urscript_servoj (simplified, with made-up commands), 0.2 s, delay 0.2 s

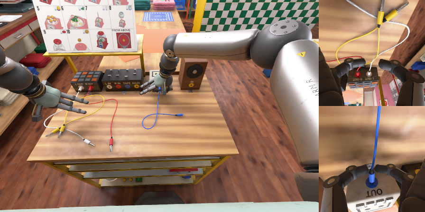R joints 104 10 -117 74 -55 14 64, 664 -13 31, 20 18 -96, -8 98 16, 11, tips 0 -16 129, 23 103 129, 0 13 131, -23 100 131. L joints 126 72 -120 120 -82 -7 46, 500 419 104, 31 13 -94, -4 99 12, 24, tips 0 22 129, 23 -101 131, 0 -20 131, -23 -102 129. Torso joints 620. Base. Camera 132 0 542, 64 -2 -77, -2 -100 0
right: servoj([1.8206, 0.1824, -2.0421, 1.2919, -0.9684, 0.2381, 1.1243])
right: rq_move(232)
right: set_thumb([0.000, -0.016, 0.129])
right: set_index([0.023, 0.103, 0.129])
right: set_middle([0.000, 0.013, 0.131])
right: set_ring([-0.023, 0.100, 0.131])
left: servoj([2.2048, 1.2601, -2.0957, 2.0906, -1.4244, -0.1177, 0.8066])
left: rq_move(206)
left: set_thumb([0.000, 0.022, 0.129])
left: set_index([0.023, -0.101, 0.131])
left: set_middle([0.000, -0.020, 0.131])
left: set_ring([-0.023, -0.102, 0.129])
set_torso([0.620])
set_base([0.000, 0.000, 0.0000])

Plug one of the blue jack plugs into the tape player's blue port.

right: rq_move(255)
right: set_thumb([0.000, -0.010, 0.129])
right: set_middle([0.000, 0.005, 0.131])
right: set_ring([-0.023, 0.103, 0.130])
left: set_index([0.023, -0.102, 0.130])
left: set_ring([-0.023, -0.102, 0.130])
set_base([0.000, 0.000, -0.0001])
